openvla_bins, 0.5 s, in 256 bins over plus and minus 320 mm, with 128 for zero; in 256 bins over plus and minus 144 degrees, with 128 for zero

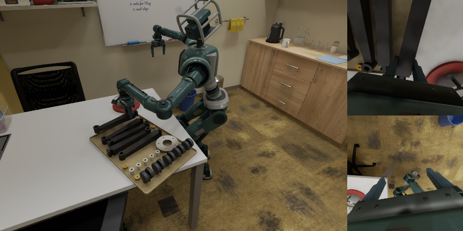R -133 -543 1704, 0 83 56, 76 -37 54, 110. L -281 -3 1210, 1 83 56, -63 -43 65, 36. Base. Camera 733, -1 -83 -56

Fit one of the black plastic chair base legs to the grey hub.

128 128 128 128 128 128 255 129 104 128 129 166 154 32 128 128 128
